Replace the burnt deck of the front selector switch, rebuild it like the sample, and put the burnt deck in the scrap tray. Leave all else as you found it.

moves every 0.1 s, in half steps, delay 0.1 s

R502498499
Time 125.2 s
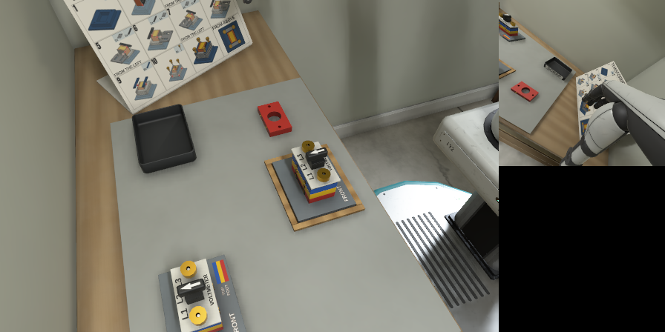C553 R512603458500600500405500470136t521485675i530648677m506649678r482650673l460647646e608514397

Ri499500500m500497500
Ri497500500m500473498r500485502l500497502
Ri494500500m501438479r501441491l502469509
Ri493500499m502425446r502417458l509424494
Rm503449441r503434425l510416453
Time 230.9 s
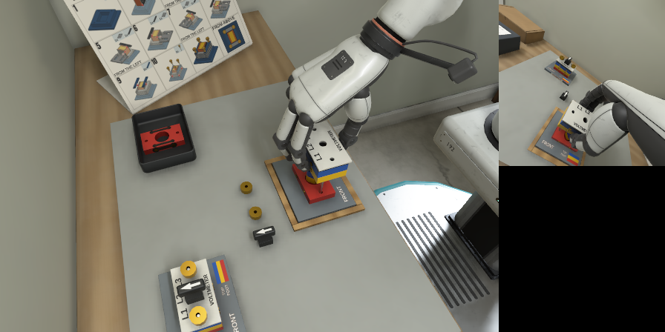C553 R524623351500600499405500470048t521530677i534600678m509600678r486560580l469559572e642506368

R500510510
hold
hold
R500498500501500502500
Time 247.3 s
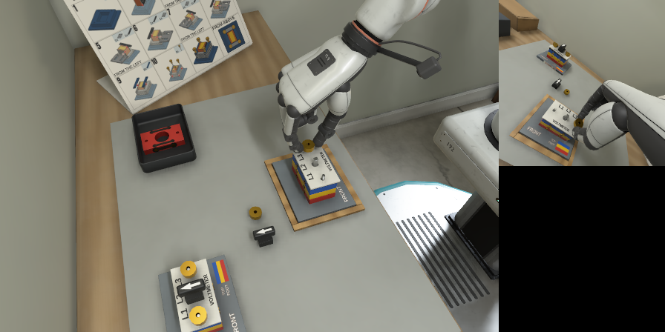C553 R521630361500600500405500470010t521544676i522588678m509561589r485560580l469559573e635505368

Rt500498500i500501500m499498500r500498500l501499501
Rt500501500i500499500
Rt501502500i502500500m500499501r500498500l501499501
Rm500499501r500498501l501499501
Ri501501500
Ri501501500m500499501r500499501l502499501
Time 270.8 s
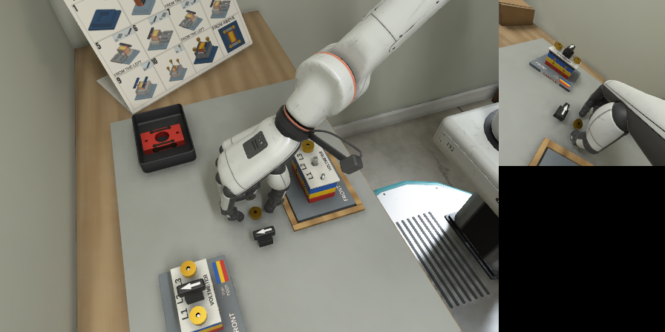C553 R495648336500600500404500471022t521536677i521597678m509561605r486557594l469555584e598512363

Ri500495500
Rt500504500i500495500
Rt500504500i500495500
Rt500504500i500494500
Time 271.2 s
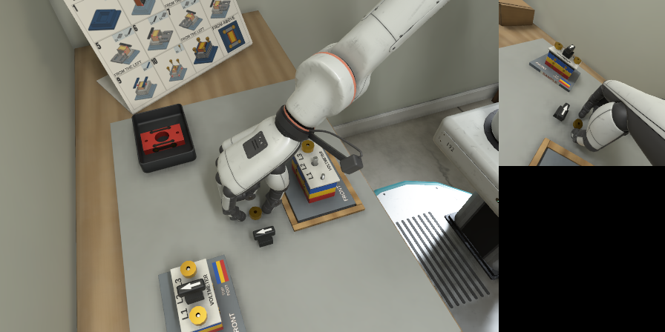C553 R495648336500600500404500471014t522542677i521593678m509561605r486557594l469555584e598512363

Rt500504500i501494500
Rt500504500i501494500
Rt500504500i501493500
Rt499500500i500497499
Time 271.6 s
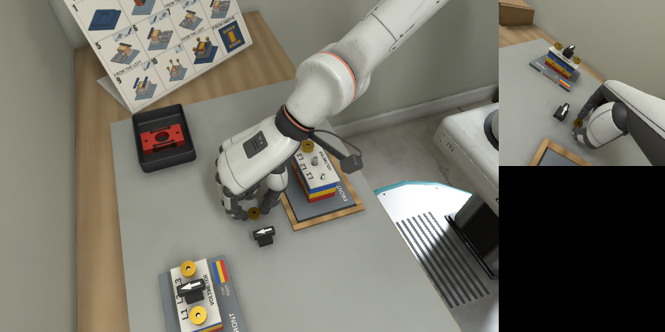C553 R494648336500600500404500471007t522546677i522588679m509561605r486557594l469555584e598512363

Rt500504499i501493498m499501499r500500499
Rt501510497i501490497m500500496r500500496l501501497
R501498502t502514496i502488496m500500495l501501496
R503488500t501513496m500500495r500500496
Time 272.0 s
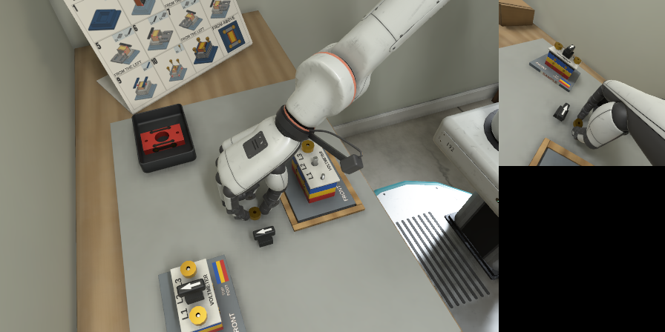C553 R495648336500600500404500471006t522546677i522586678m509562602r486557591l470556582e598512363

R503474500t501513496i502487496m500500495r500500496l501501496
R500454500m500500496r500500496
R500438500t501512497m500500496r500501496l501501497
R508426504m500500496r500501496l500501497
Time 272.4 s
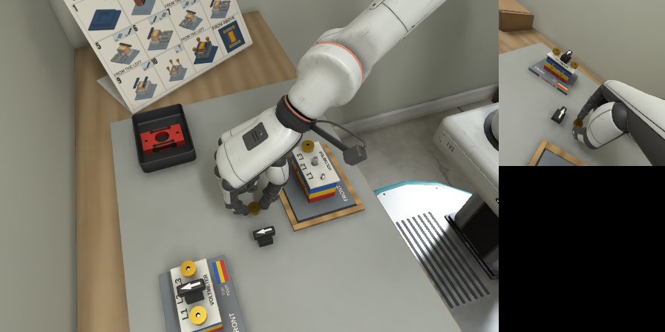C553 R495639335500600500404500471006t522547676i522586678m509562596r486557586l470557577e604510364

R518418507m500500496r499501496l500501497
R537422512500498500500t501513496m500500496r499501496l500501497
R559442518
R577468522m500501497r500502498l500501498
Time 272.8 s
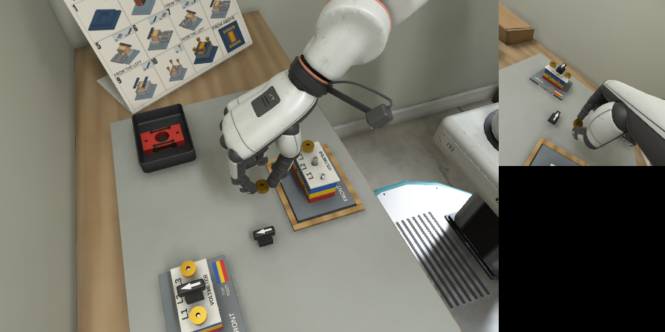C553 R500625337499600500404499470006t522547676i522586678m509562591r486558581l469558574e615507365

R587488525
R589500525
R585504523m500501500r499502499
R567512519
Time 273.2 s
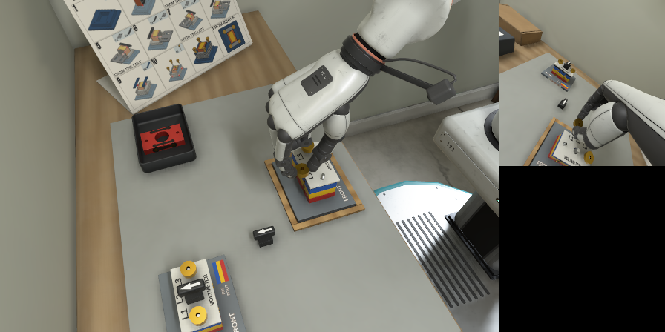C553 R521623343499600500405499470007t522547676i522586678m509564589r486560580l469559572e639505369

R542520513
R520518507
R507508502
hold
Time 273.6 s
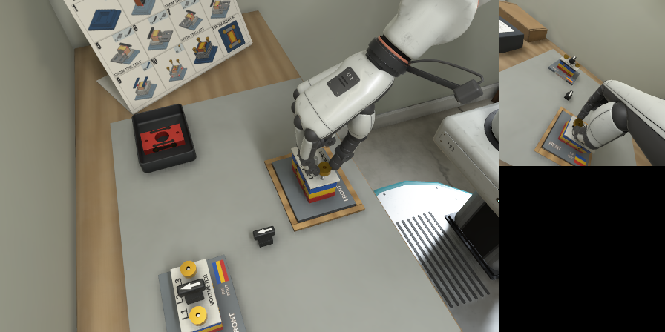C553 R527626344500600500405500470007t522547676i522586678m509564589r485561579l469559572e643506369

hold
hold
R500504503
R500508503
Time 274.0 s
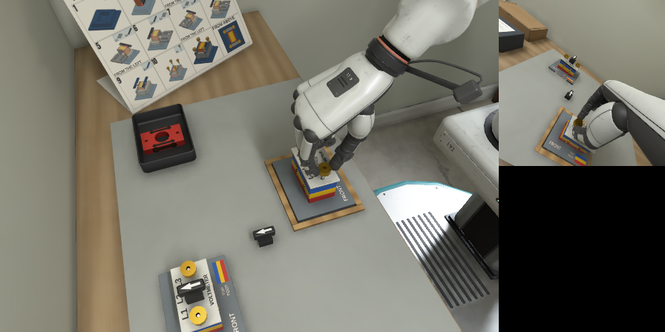C553 R526626345500600500405500470007t522547676i522586678m509564589r485561579l469559572e642506369

R501510502
R500510500
R500510500
R501510502
